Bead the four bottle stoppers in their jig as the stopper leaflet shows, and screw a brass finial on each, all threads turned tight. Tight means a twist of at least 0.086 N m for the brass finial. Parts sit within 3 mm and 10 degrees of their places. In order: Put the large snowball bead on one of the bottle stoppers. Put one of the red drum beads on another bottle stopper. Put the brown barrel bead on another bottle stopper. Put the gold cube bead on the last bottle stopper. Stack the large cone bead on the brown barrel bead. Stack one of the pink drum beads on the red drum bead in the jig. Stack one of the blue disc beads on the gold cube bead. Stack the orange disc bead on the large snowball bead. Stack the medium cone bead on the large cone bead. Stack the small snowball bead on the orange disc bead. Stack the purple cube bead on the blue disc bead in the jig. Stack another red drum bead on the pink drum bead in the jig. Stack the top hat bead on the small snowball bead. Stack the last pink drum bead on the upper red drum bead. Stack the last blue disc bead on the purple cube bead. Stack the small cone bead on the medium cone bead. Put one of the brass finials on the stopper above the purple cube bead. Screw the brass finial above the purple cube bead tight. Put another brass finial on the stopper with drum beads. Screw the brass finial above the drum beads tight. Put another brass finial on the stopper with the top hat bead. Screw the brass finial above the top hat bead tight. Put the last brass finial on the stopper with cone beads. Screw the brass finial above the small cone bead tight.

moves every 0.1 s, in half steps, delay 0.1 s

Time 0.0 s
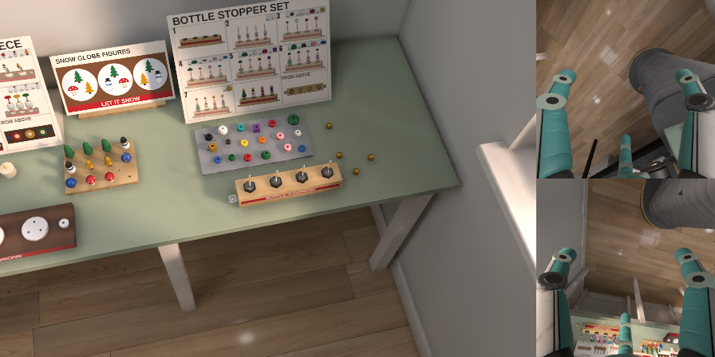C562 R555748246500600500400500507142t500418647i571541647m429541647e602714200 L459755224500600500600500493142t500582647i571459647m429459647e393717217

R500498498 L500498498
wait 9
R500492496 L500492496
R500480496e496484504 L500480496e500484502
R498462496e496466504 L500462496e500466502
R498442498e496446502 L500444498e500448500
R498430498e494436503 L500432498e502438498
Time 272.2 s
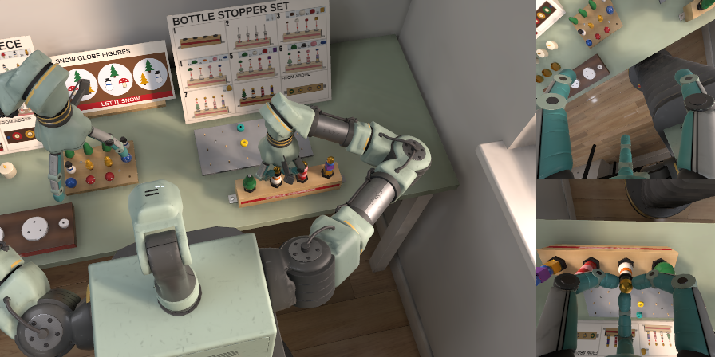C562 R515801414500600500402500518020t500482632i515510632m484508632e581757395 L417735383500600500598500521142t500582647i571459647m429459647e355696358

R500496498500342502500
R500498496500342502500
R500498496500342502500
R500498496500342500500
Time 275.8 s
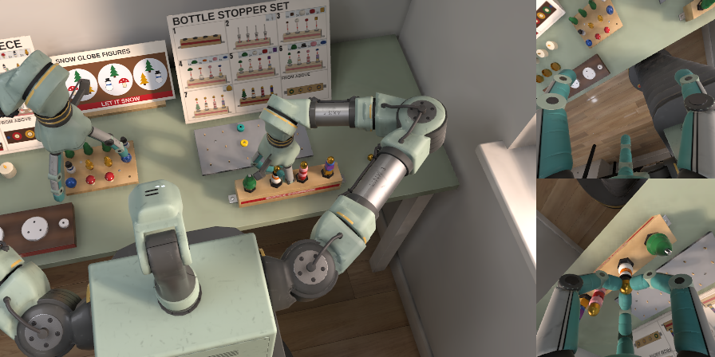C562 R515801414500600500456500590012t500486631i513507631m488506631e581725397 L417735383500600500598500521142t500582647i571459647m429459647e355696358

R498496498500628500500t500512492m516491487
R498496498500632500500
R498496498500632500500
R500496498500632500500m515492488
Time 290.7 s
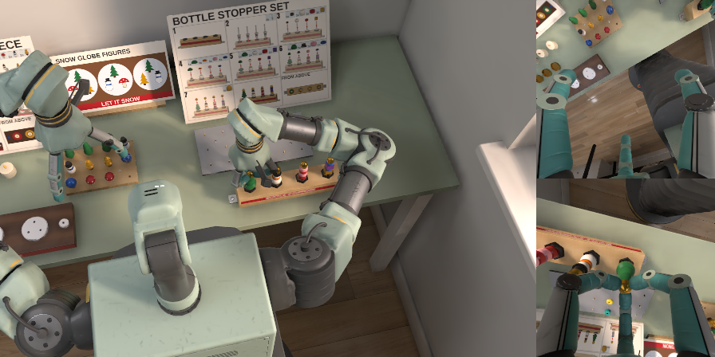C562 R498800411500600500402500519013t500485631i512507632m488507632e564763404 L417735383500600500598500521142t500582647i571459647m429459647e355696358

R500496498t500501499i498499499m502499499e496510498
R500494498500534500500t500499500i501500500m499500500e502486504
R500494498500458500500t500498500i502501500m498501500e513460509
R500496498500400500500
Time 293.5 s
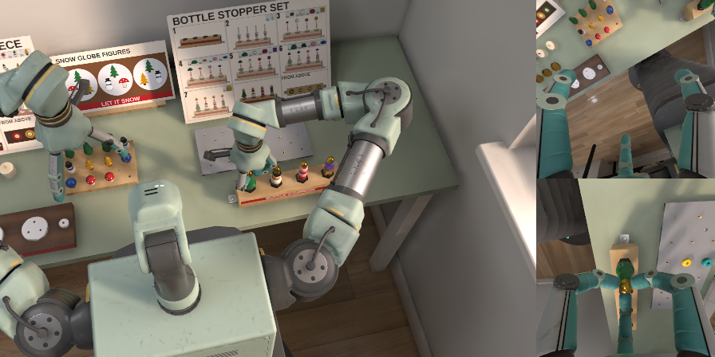C562 R498800411500600500523500597018t500482631i515508632m485508632e566724407 L417735383500600500598500521142t500582647i571459647m429459647e355696358

R502496498500342500500
R500496498500350500500t500503502i497499501m503499501
R500496498500390500500t500504502i496498501m504498501
R500498498500438500500t500502501m504498500
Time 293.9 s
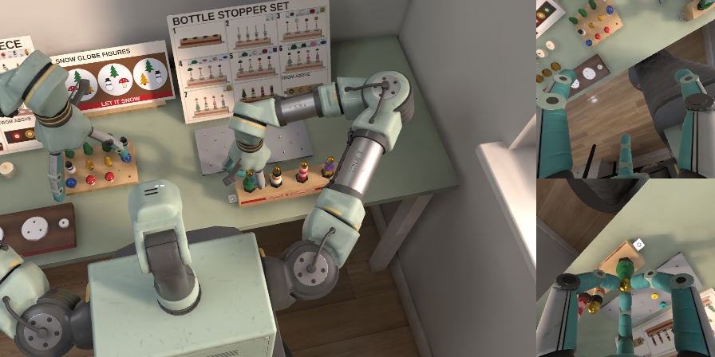C562 R498800411500600500442500581016t500484632i514508633m486508633e565719407 L417735383500600500598500521142t500582647i571459647m429459647e355696358

Rt500501498i498499498m503499497
Rt500504497i495497495m506497495
Rt500506495i492495493m509495493
Rt500506496
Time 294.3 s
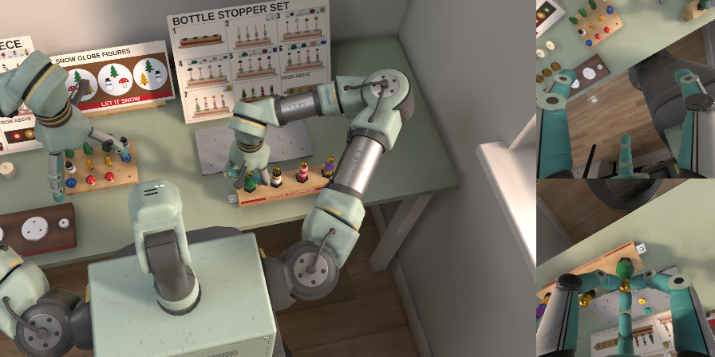C562 R498800411500600500428500570013t500485632i512507632m487507632e565717407 L417735383500600500598500521142t500582647i571459647m429459647e355696358

hold
hold
R500498498500550500500
R500498498500600500500
R500498498500640500500
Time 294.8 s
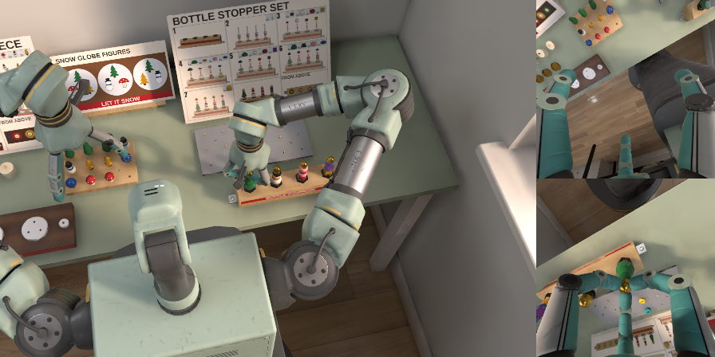C562 R498800411500600500437500578013t500485632i512507631m488507632e565719407 L417735383500600500598500521142t500582647i571459647m429459647e355696358

R500498498500654500500
R500498498500660500500
R500498498500660500500
R500498498500662500500
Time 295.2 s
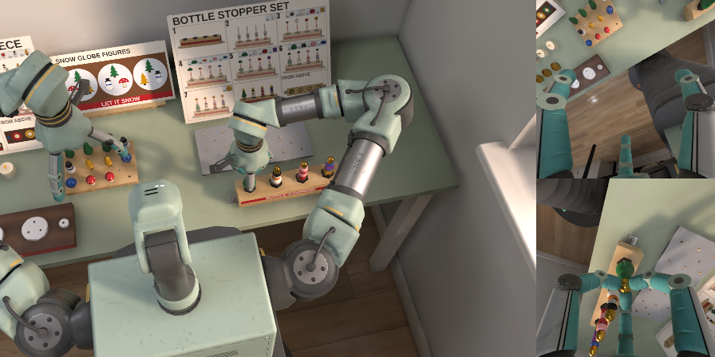C562 R498800411500600500505500600013t500485632i512507631m488507632e566722407 L417735383500600500598500521142t500582647i571459647m429459647e355696358

R500498498500660500500
R500498498500662500500
R500498498502660500500
R500498498502662500500
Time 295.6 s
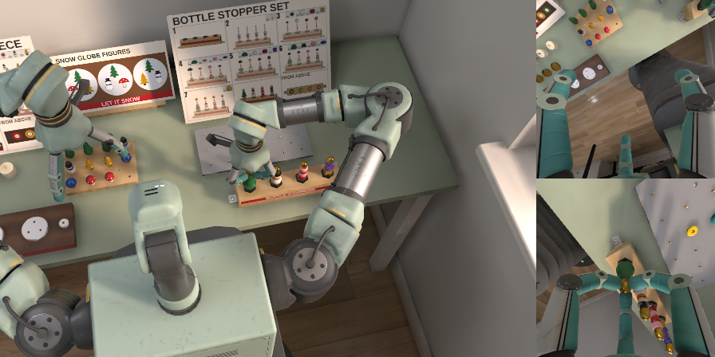C562 R498800411500600500581500559013t500485632i512507631m488507632e567728407 L417735383500600500598500521142t500582647i571459647m429459647e355696358

R500498498502660500500
R500498498500662500500
R500498498500660500500
R500498498500662500500e498532500
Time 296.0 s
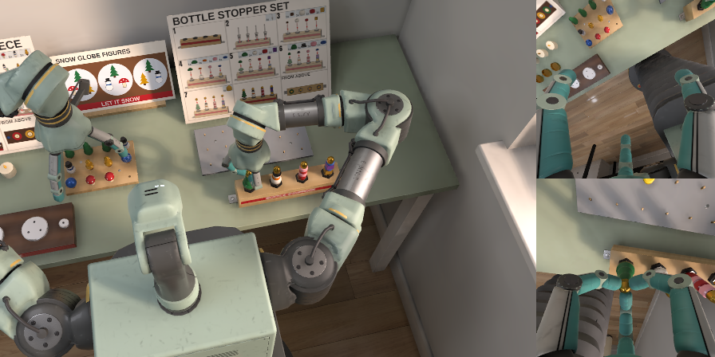C562 R498800411500600500596500474013t500485632i513507631m488507632e568734407 L417735383500600500598500521142t500582647i571459647m429459647e355696358

R500498498500660500500
R500498498500662500500
R500498498500660500500m507494495
R500498498500662500500
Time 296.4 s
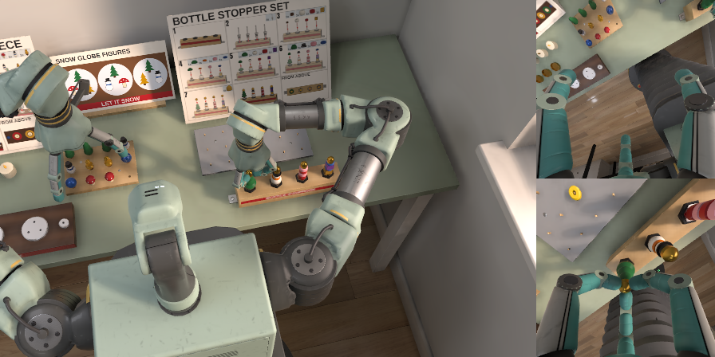C562 R498800411500600500540500408013t500485632i513507631m488507632e568740407 L417735383500600500598500521142t500582647i571459647m429459647e355696358

R500498498500660500500
R500498498500662500500
R500498498500660500500
R500498498500660500500
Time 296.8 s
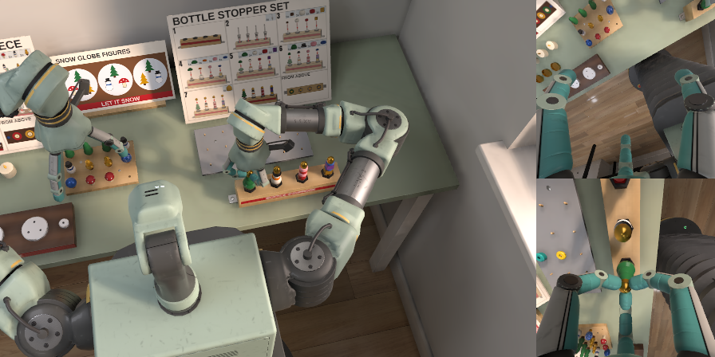C562 R498800411500600500453499412013t500485632i512507631m488507632e568747406 L417735383500600500598500521142t500582647i571459647m429459647e355696358

R500498498500660500500
R500498496500662498500
R500498496500662498500
R500498498500662500500
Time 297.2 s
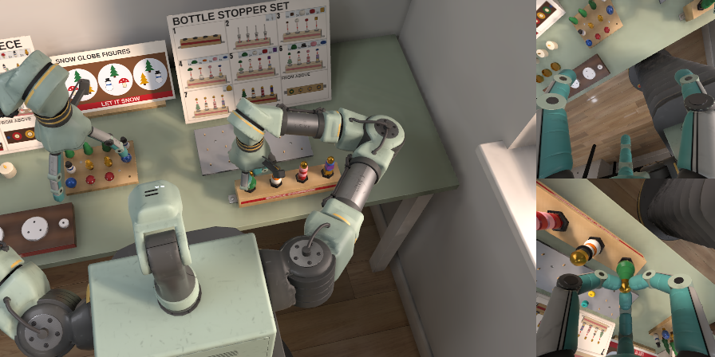C562 R498800411500600500402500481012t500485632i512507631m488507632e567754405 L417735383500600500598500521142t500582647i571459647m429459647e355696358

R500498498502650500500t500504498i494497497m505496496
R500498498500602500500t500501499i498499499m502498499
R500498498500538500500t500499500i501500500m499500500
R500498498500460500500t500498500i502501500m498501500
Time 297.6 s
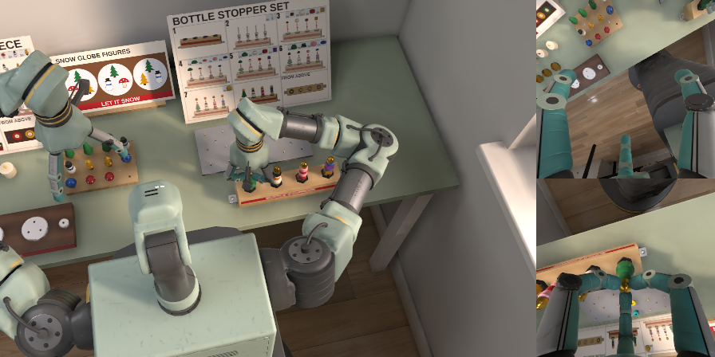C562 R498800411500600500420500559013t500484632i513507632m488507632e565761405 L417735383500600500598500521142t500582647i571459647m429459647e355696358

R500498498500400500500t500498500
R500498498500362500500e508464505
R500498498500348500500m499501500
R500496498500344500500
